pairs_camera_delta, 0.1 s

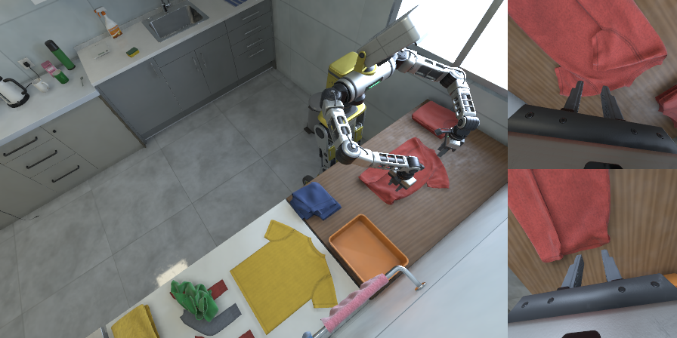R 716 87 1251, 14 50 85, 54 69 -49, 34. L 981 -91 1290, 3 56 83, 45 -75 49, 33. Base. Camera 1345, -14 -50 -86

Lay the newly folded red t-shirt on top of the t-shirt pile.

R: position x=+0 y=-1 z=-3 rotation rx=+0.1 ry=+0.2 rz=+0.4 grip=+3 | L: position x=+3 y=+7 z=-4 rotation rx=+0.9 ry=+3.9 rz=+5.2 | base forward=+0 left=+0 turn_left=+0.0
